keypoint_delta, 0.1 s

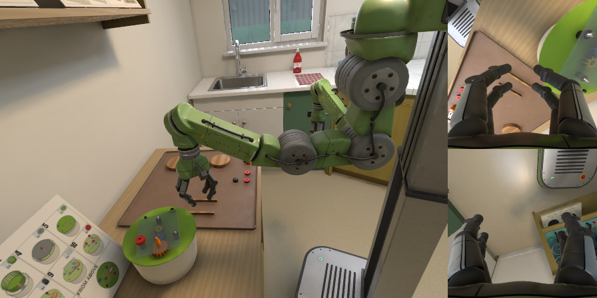R 423 612 1130, 0 100 0, -46 0 -89, 126, tips 18 -74 147, 18 74 147, -18 74 147, -18 -74 147. L -134 478 570, 0 100 -1, -88 0 -47, 36, tips 18 26 147, 18 -26 147, -18 -26 147, -18 26 147. Base. Camera 647, -6 49 87, 99 12 0

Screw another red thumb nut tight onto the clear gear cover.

R500500500500500500500500500i500500500m500500500r500500500 L517513562497499497502499506t500500500i500500500m500500500r500500500 B500500500
